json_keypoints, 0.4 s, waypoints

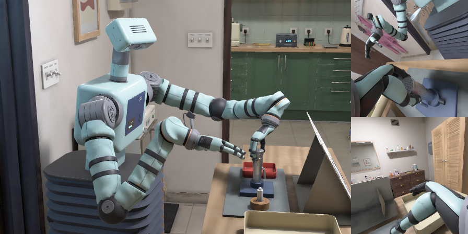R 489 -207 236, 57 62 -54, 78 -61 13, 81, tips 13 -10 103, 18 89 104, 3 90 105. L 544 53 144, 0 0 -100, 44 90 0, 31, tips 13 -17 105, 18 -61 106, 4 -60 105. Camera 726 -1706 729, -26 93 -24, 96 26 -1
{"right": {"points": [420.4, -281.6, 300.1, 450.0, -176.7, 229.1, 528.7, -237.8, 242.6], "thumb": [12.6, -10.3, 103.3], "index": [17.8, 89.0, 104.3], "middle": [3.4, 89.6, 105.3]}, "left": {"points": [544.3, 52.5, 264.0, 555.6, 75.7, 144.1, 532.9, 29.9, 144.0], "thumb": [12.6, -16.6, 105.0], "index": [18.0, -60.6, 105.9], "middle": [3.6, -60.1, 105.2]}}

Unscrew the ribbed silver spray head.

{"right": {"points": [420.7, -281.2, 300.0, 450.3, -176.3, 228.9, 529.0, -237.5, 242.6]}, "left": {"points": [544.8, 54.3, 264.0, 545.4, 69.6, 143.9, 542.8, 37.9, 144.1], "thumb": [16.7, -50.2, 92.4], "index": [17.2, -36.2, 97.3], "middle": [3.5, -46.5, 101.2]}}
